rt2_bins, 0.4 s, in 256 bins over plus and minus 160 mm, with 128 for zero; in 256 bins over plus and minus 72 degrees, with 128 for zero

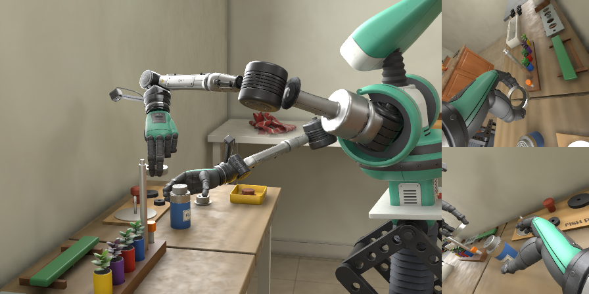R 554 234 937, -19 95 -25, 98 20 1, 96, tips 15 -9 124, 21 104 125, 4 105 125, -12 105 122, -28 101 104. L 531 422 1049, 0 -1 -100, 61 -79 1, 55, tips 15 -12 124, 24 -81 125, 7 -82 125, -10 -43 56, -22 -41 51. Base. Camera -210 1548 1364, 44 -88 -19, -89 -45 0

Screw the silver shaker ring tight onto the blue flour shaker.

0 119 164 111 128 128 128 62 127 134 128 128 120 128 128 120 128 128 121 128 128 121 131 128 128 128 128 128 128 149 128 128 128 128 128 128 128 128 128 128 128 128 128 128 128 128 128 128
